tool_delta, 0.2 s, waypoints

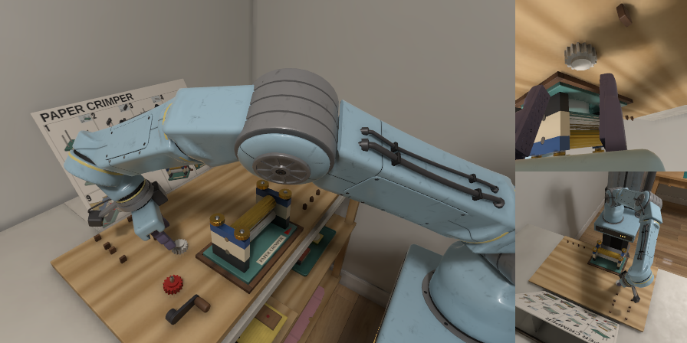R -187 399 432, 32 92 21, -44 -5 90, 50. Camera 1277, 1 52 85, 100 -2 0

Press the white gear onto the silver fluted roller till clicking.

R517509507499496485500
